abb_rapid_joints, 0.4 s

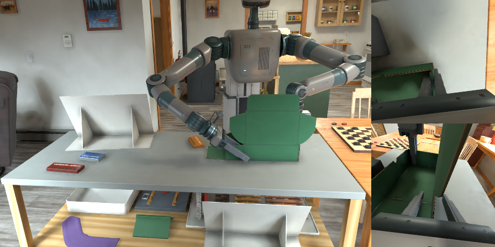R joints 56 54 -78 87 -54 43 -76, 641 -217 847, 19 79 -58, 97 -24 0, 62. L joints 79 18 -99 95 78 -79 65, 577 25 841, 0 0 -100, 25 97 0, 9. Torso joints 740. Base. Camera 1792 -594 1401, -94 10 -32, 12 99 -4
T_ROB_R: MoveAbsJ [56.2,54.3,-78.1,86.6,-53.5,42.5,-75.5], vmax, fine, tool0;
T_ROB_R: g_MoveTo 61.6;
T_ROB_L: MoveAbsJ [79.4,18.2,-99.2,95.5,78.3,-78.6,65.0], vmax, fine, tool0;
T_ROB_L: g_MoveTo 8.9;
Set_torso [740.2];
Set_base [0.0,0.0,0.0];

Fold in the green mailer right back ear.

T_ROB_R: MoveAbsJ [66.6,62.8,-89.0,100.2,-69.0,42.9,-56.9], vmax, fine, tool0;
T_ROB_L: MoveAbsJ [79.0,18.2,-99.5,95.3,77.9,-78.2,64.9], vmax, fine, tool0;
T_ROB_L: g_MoveTo 0.0;
Set_torso [741.1];
